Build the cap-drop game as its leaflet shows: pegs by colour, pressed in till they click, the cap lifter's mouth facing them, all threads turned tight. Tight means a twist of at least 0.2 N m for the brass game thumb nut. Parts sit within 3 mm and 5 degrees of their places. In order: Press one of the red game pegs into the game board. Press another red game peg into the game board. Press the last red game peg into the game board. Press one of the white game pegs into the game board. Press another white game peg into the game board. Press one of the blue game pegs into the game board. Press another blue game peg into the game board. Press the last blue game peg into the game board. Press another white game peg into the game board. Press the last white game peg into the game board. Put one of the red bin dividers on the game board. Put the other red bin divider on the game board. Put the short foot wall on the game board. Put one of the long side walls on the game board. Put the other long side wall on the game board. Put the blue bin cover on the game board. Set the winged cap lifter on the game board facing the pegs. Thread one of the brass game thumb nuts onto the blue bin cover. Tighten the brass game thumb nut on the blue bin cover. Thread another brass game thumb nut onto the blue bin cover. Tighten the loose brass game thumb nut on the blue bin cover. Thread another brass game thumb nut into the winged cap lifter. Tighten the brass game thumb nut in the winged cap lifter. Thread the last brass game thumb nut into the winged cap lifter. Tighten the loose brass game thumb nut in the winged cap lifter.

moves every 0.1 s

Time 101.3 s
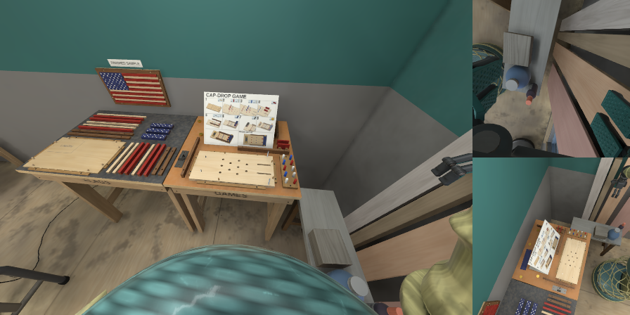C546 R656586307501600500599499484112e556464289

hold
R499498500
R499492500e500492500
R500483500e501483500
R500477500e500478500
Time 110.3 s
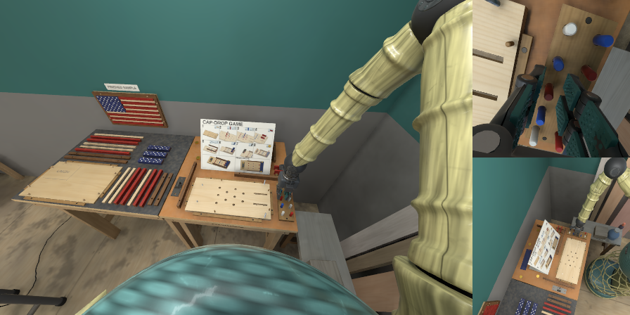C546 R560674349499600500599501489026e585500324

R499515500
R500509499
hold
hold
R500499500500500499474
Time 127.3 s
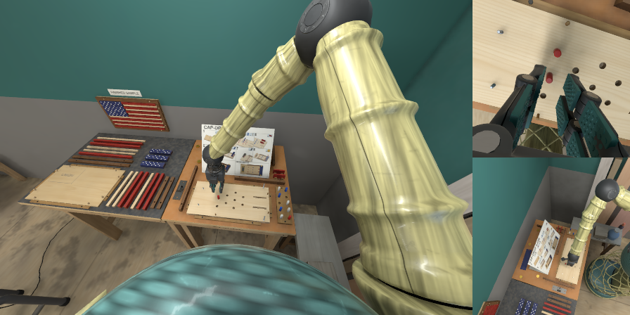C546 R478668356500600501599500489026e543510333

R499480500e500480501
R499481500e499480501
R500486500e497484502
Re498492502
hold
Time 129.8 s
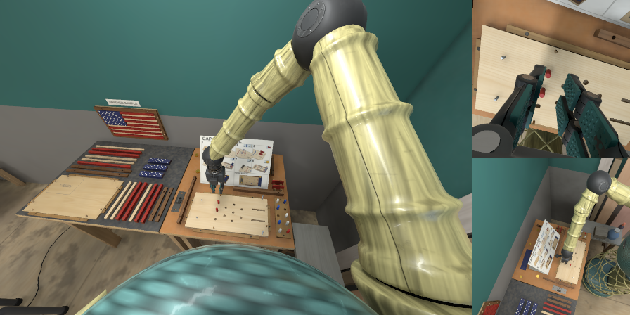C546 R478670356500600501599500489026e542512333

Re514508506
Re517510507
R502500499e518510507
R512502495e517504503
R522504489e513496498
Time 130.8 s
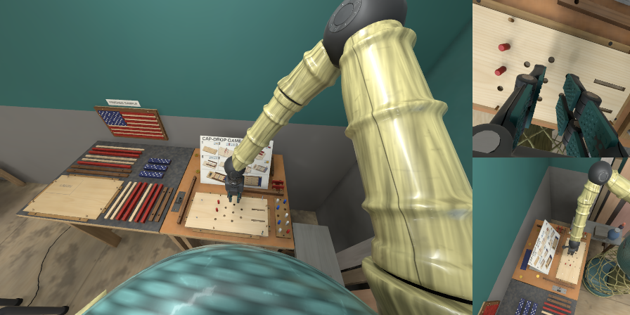C546 R502675345499600501599501489026e557509333

R547509478e504490494
R547509478e512494497
R547510478e517498498
R547510478e523502499
R547509478e538506501
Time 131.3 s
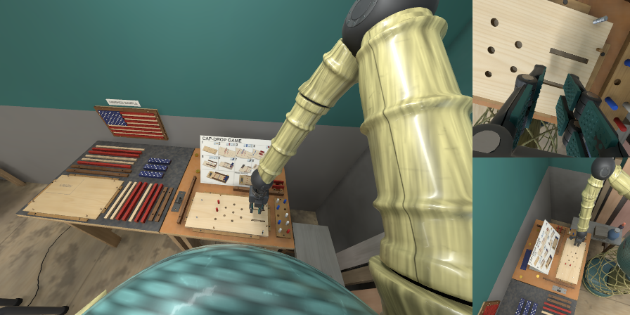C546 R528679333499600501599501489026e565507331

R547509478e552511500
R548510478e559515498
R547510478e559515494
R545509479e557515491
R541510480499500499500e552515489
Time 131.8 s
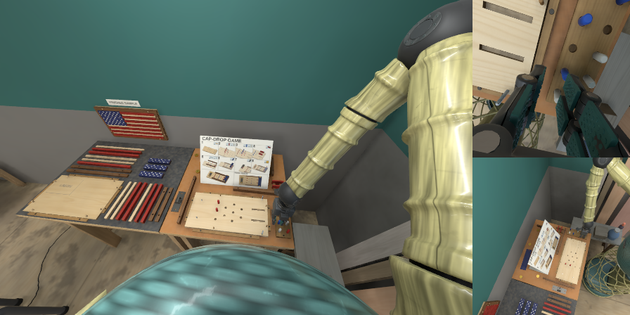C546 R553685321499600500599501489026e597515329

R535510484e541514490
R525511488e528513494
R515509493e517510497
R507505497
hold
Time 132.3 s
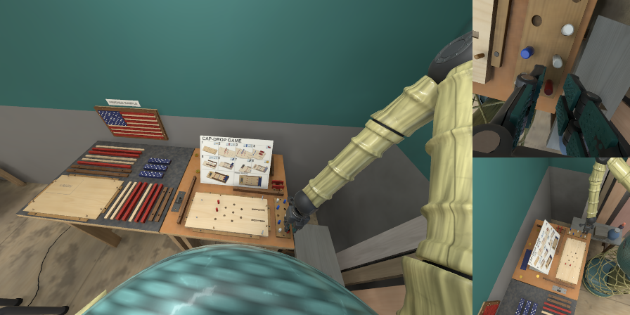C546 R566689316500600500599500489026e611521325

hold
hold
hold
R499499500
R498499500
hold
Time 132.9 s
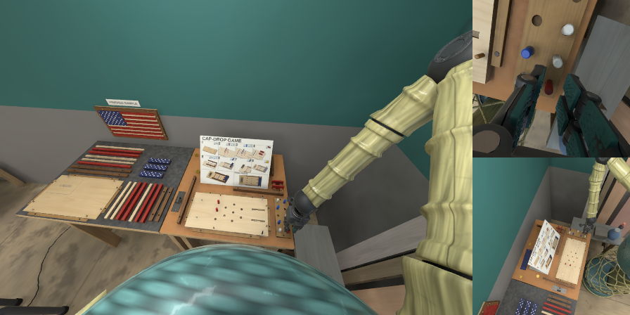C546 R565689316500600500599500489026e611520326

hold
R500501500
R500508500
R500516500
R500519499
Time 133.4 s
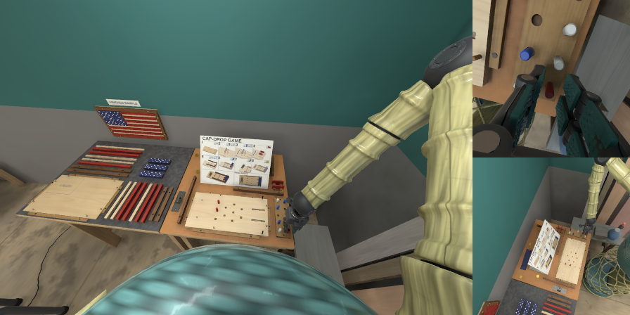C546 R565693316500600499599500489026e613525327

R500515500e506519505
R500508500e502510503
Re500503501
hold
R500500500500500500474
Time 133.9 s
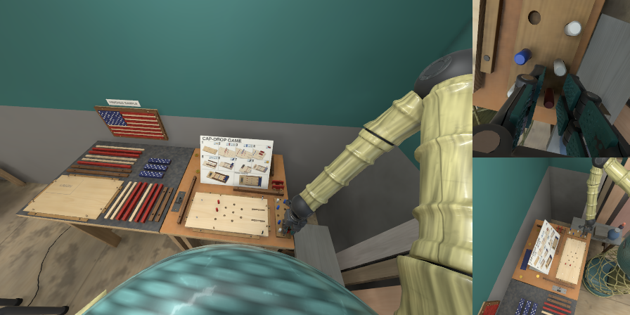C546 R565697316500600500599500489026e614530328

hold
hold
hold
R499497499
R499488499
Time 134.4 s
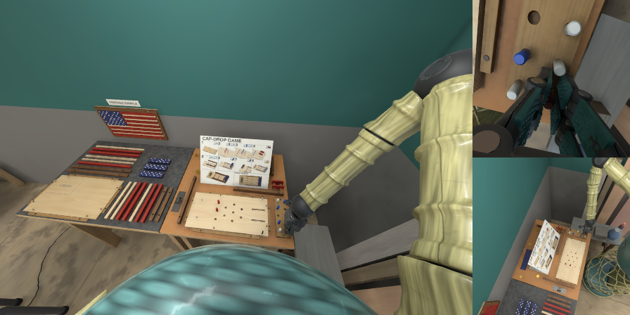C546 R565697315500600500599500489011e614529328

R498478500
R490471502e480466494
R479470503e467465498
R465477506e457474506
R454486509e452485512
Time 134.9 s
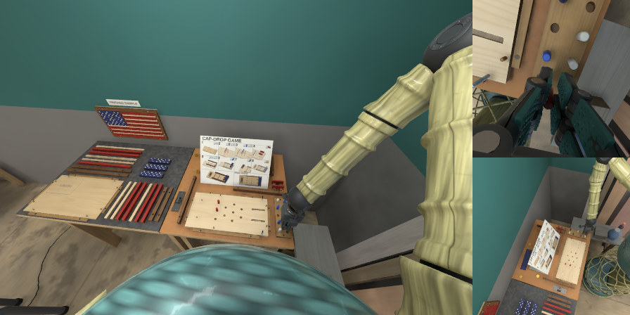C546 R557684317500600500599500489011e602515327

R449493510e450494514
R449497510e452499513
R449499509e453501512
R448500509e454502511
R448500509e454502508
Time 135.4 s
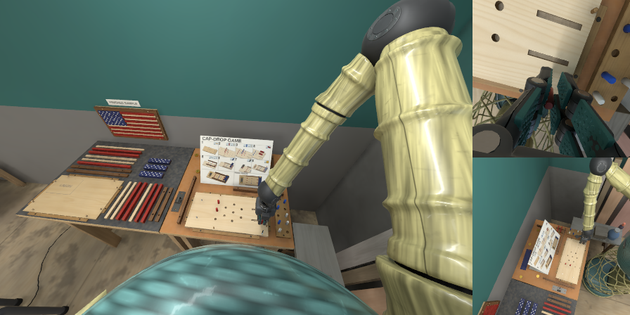C546 R529682322501600500599499489011e574513334

R448500509
R449500509
R448499510
R448499510
R449500510
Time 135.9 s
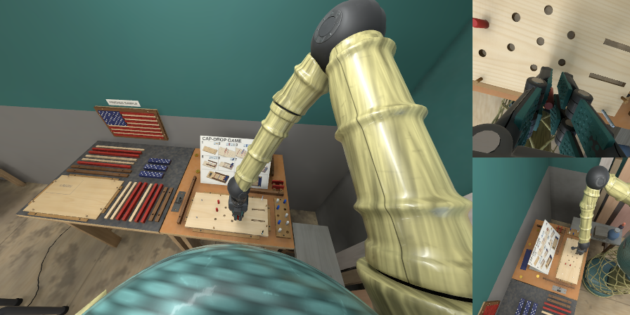C546 R501682327500600500599500489011e550514336

R449504509e473514505
R450508509e486526511
R458514508e496536515
R467519507e502542517
R481520504e507538515
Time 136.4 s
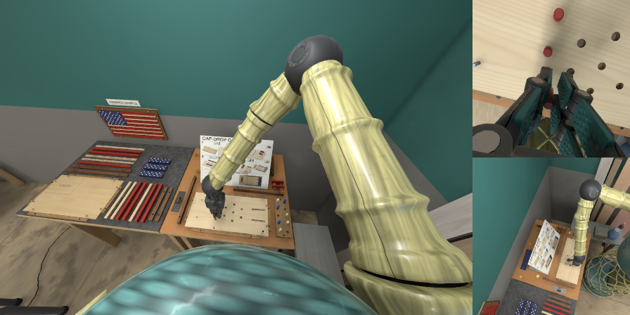C546 R477687332501600499599499489011e543529342

R492517502e504526509
R499510500e501513504
R500503500e499503501
hold
hold
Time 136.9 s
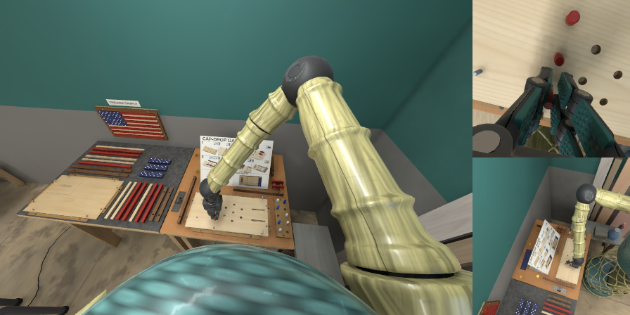C546 R475693332500600500599500489011e544537345

hold
hold
hold
R501500499
hold
hold
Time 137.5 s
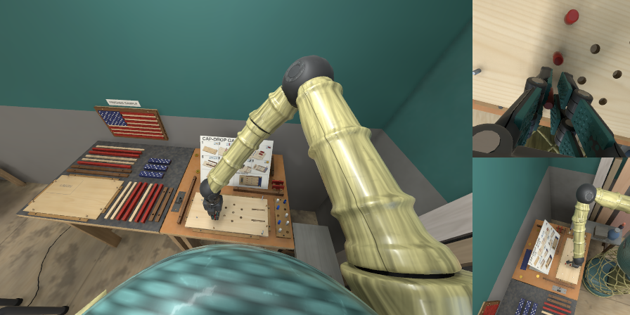C546 R475693332500600500599500489011e544537344

hold
R499502500
R499504499
R499505499
R499505500
R500506500
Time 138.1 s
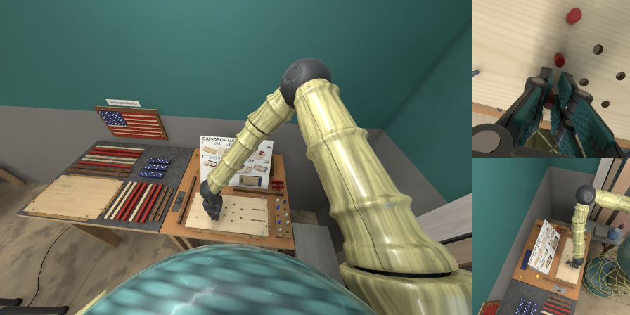C546 R475695332500600500599500489011e543538345

R500507499
R500508499
R500509499e499508502
R501509499e503512503
R501509499e507515504
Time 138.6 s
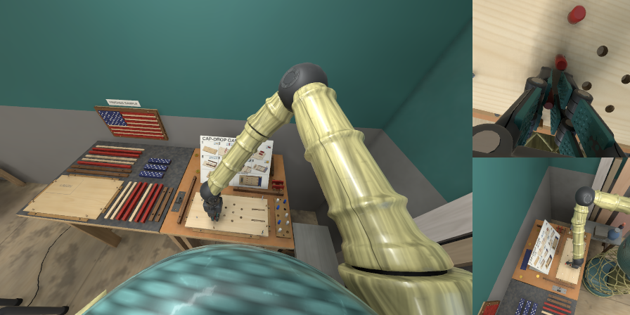C546 R475697332500600500599500489011e543541346

Re505511503
hold
R501500499e506505502
R501495499e511504502
R500495500e508502501
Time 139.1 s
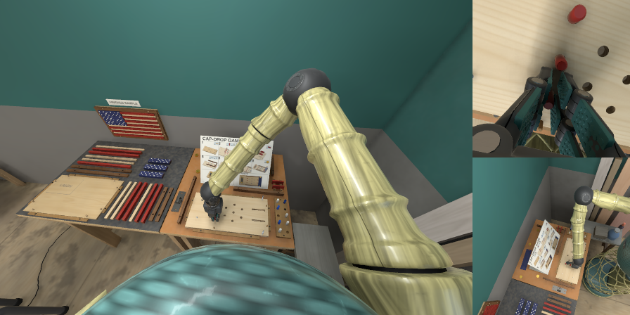C546 R475697332500600500599500489011e548544346

R500496500e504500500
hold
hold
R500500500
R500501500500500500515
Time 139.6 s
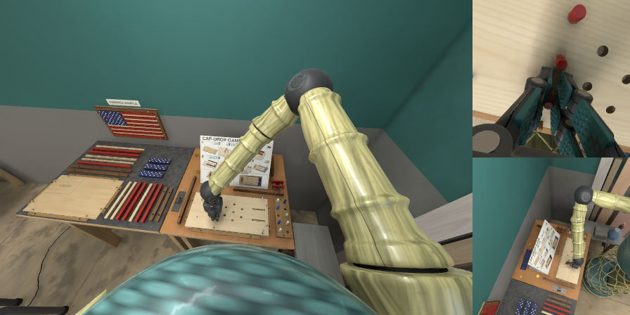C546 R475697332500600500599500489011e548544347

hold
hold
hold
R500498499
R500486500
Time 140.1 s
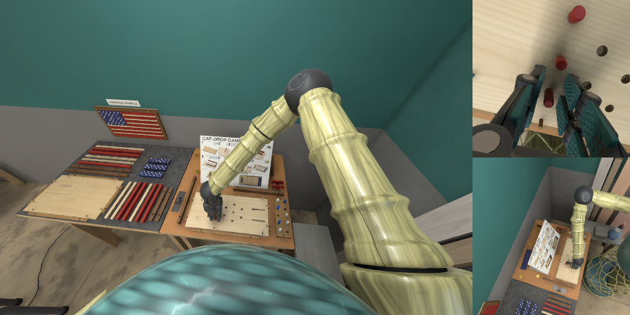C546 R475696332500600500599500489026e548544347

R503474499
R519475496e522478495
R537485493e530482495
R549494492e536485495
R552498491e538488495
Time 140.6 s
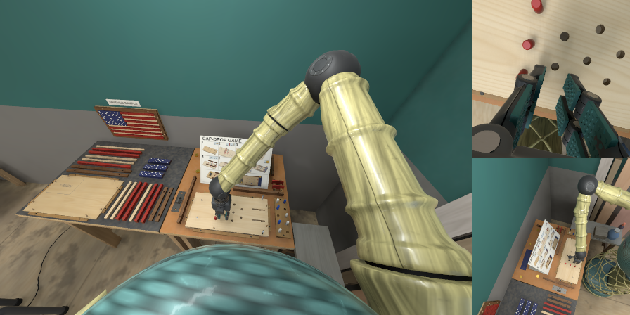C546 R488687330500600500599500489026e560533344

R553499490e539490494
R553500489e539492493
R554500489e541493491
R554500490e542493490
R554500490e543494488
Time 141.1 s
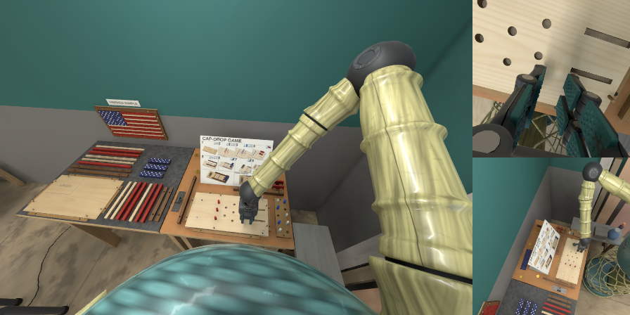C546 R517687324500600500599500489026e583529339

R553500490
R553501489
R553501490
R549502491
R542503492
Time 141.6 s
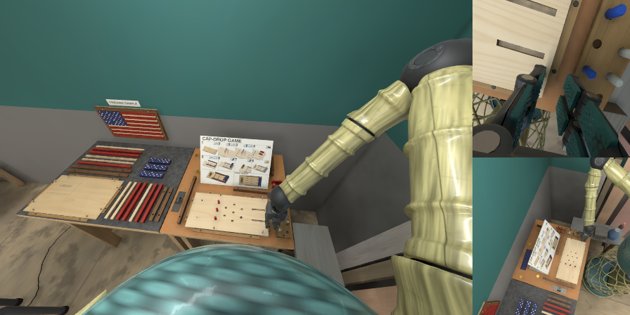C546 R546688319499600500599501489026e607527330

R531504494
R519505496
R509504498
hold
hold
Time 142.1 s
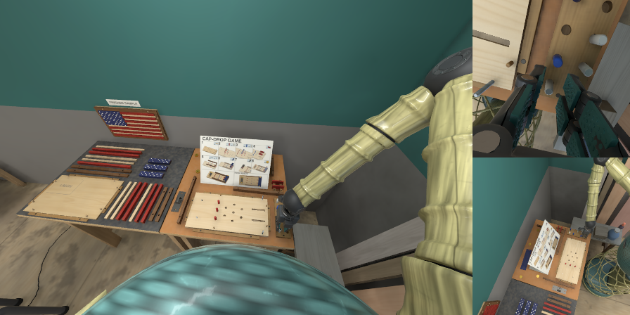C546 R555690317500600500599500489026e616528326

hold
hold
R500508501e498508504
R500516501e499516507
R500519500
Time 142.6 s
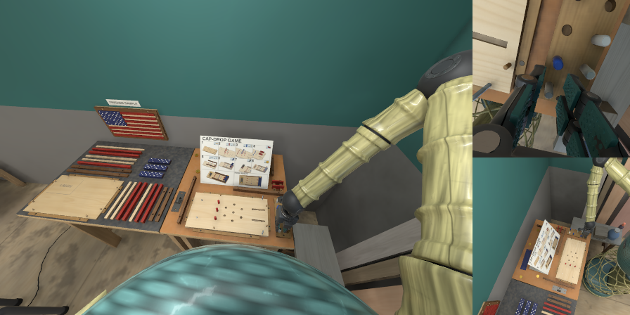C546 R556693317500600499599500489026e615531328

R500515501
R499509500
hold
hold
R500500500500500500474
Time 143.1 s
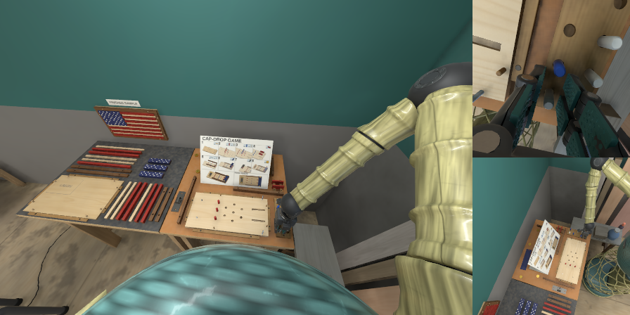C546 R555697317500600500599500489026e616536330

hold
hold
hold
R499497499
R499488499
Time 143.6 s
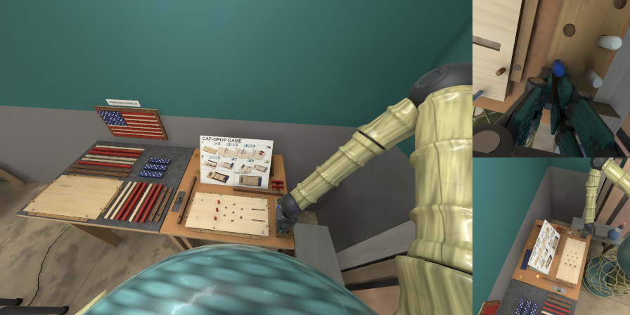C546 R555697317500600500599500489011e616536329

R498479501
R486478506
R472483512e468480508
R460490518e456487515
R455495522e454493516
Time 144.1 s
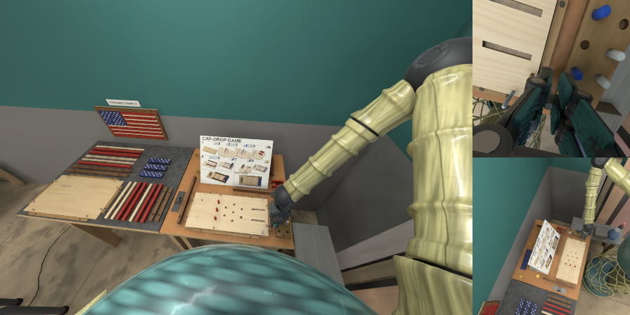C546 R545688322500600500599500489011e604526331

R453497522e455498515
R453498521e458500514
R453499521
R452500522
R453501522
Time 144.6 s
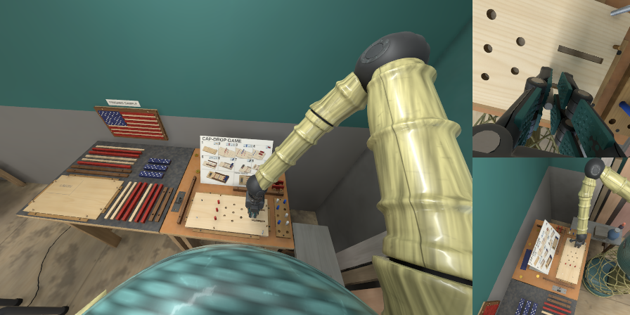C546 R520687333501600499599499489011e580526339

R453500521e469509508
R453500521e473512508
R454502521e473514508
R458505520e474515508
R464508517e478516507
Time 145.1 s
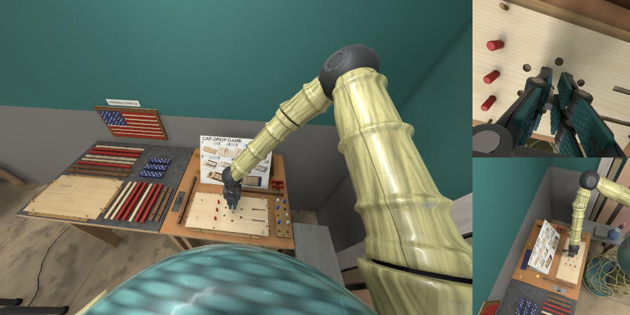C546 R495689345501600499599499489011e564532343

R475509511e483513505
R487510505e489512504
R495506503
hold
hold
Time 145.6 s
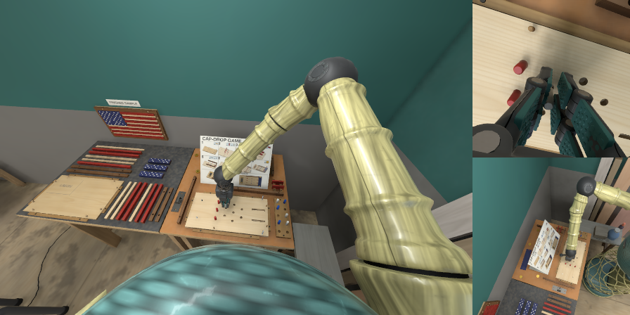C546 R488692348500600500599500489011e559537345

R500500499
hold
R500502500
R501504500500499500500
R501505499
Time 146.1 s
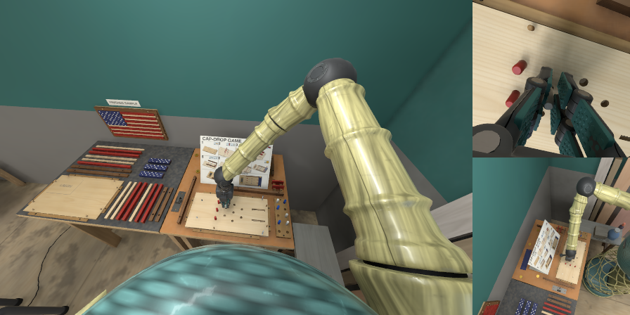C546 R488694348500600500599500490011e559538345

R500505500
R500506500
R500507500
R500508499
R500509499
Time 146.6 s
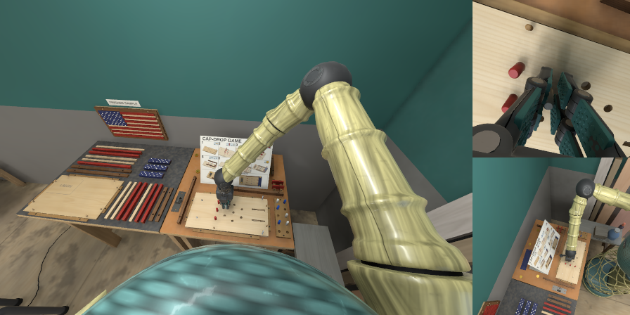C546 R488697348500600500599500490011e557540346

R500509499
R500510499
hold
R500505499
R500501499e501501500
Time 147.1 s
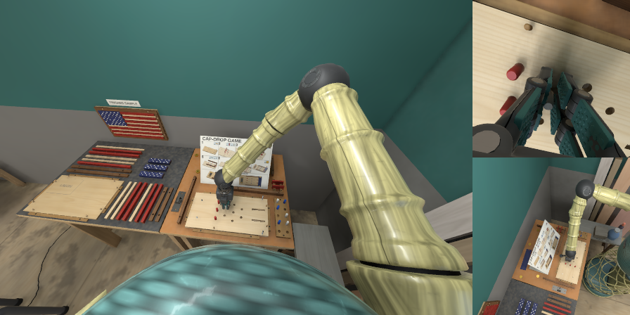C546 R488698348500600500600500490011e557541346

R500496499e503497499
R500495499e503496499
Re503498500
hold
hold
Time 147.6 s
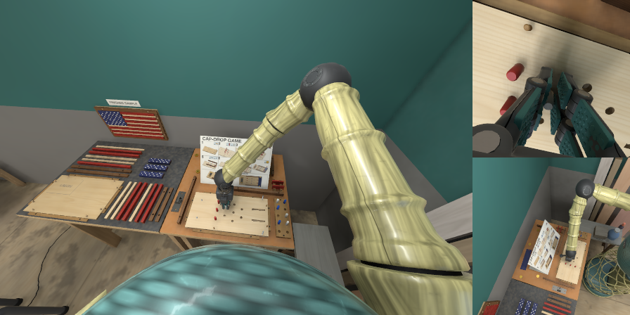C546 R488697348500600500600500490011e557541346

R500498500
hold
R500498500
R500500500
R500501500500500500515
hold
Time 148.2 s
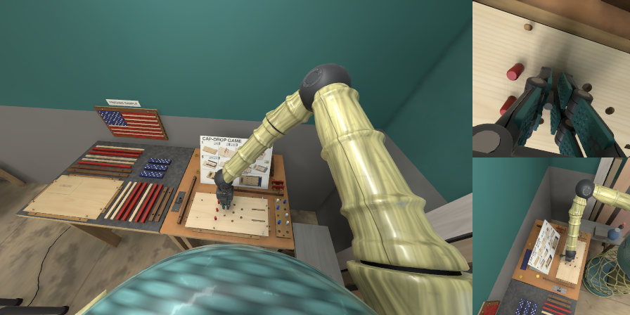C546 R488698348500600500599500490013e557541346

hold
hold
R500496500
R500483500
R504473500e512478493
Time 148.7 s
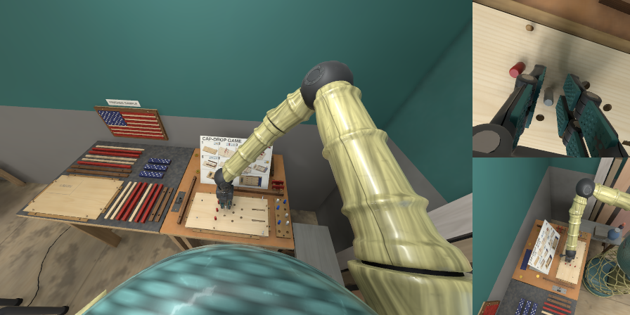C546 R488694348500600500599500490026e558538345

R518473501e525479492
R533480503e534482492
R544488506e538486492
R548495506e540491492
R550499506e540493491
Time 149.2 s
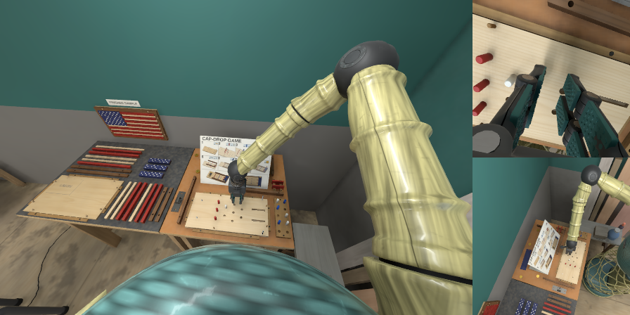C546 R506685350500600500599500490026e575529341

R549500506e539495490
R549500506e539496489
R550500506e539496488
R550500506e537496487
R549500506e538496485
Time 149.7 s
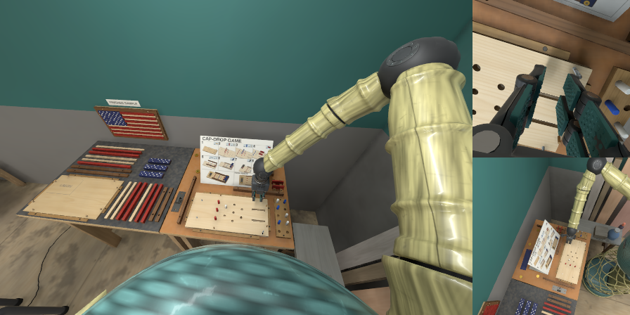C546 R533685353500600500600500490026e597527335

R549501506e538499484
R547503506e535501485
R543505505e530502487
R535507504e523504490
R522510503
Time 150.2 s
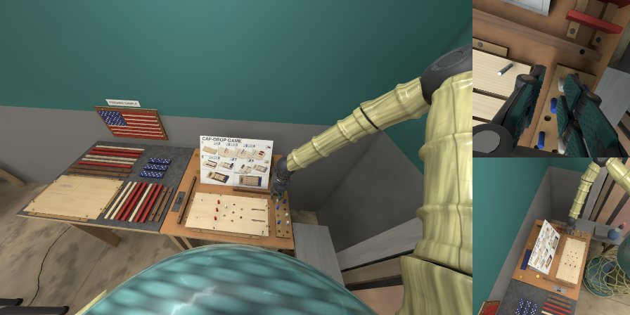C546 R556687356499600500599500490026e615528327

R512510501
R504505501
hold
hold
hold
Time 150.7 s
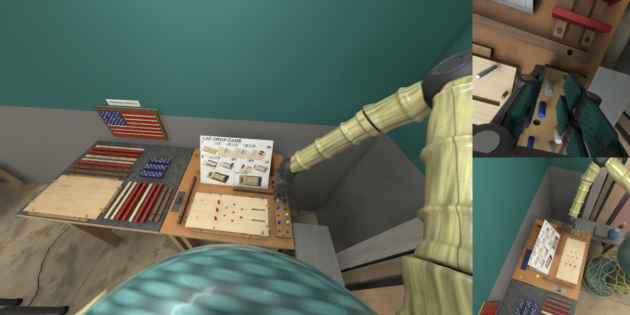C546 R560689357500600500599500490026e616529327

R500500500
R500503500
R500510499
R500516499
R500518500e498514507
